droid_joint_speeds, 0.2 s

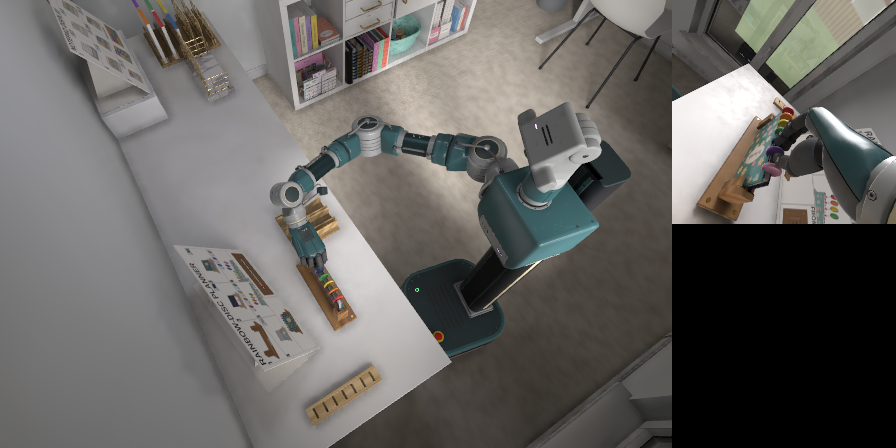R joints 73 46 -69 77 122 -79 -80, 564 -124 920, 6 22 -97, -26 95 20, 9, tips 15 34 125, 24 59 126, 7 58 125, -10 41 66, -22 39 60. Torso joints 628. Base. Camera 633 310 1990, -13 -44 -89, -95 32 -1

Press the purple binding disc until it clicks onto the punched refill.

[0.00, 0.00, 0.00, -0.01, 0.00, -0.01, -0.01, 1.00, 0.000, 0.031, 0.004, -0.003, -0.029, -0.001, -0.001, -0.029, 0.003, 0.000, 0.000, 0.000, 0.000, 0.000, 0.000, 0.000, 0.000, 0.000, 0.00]
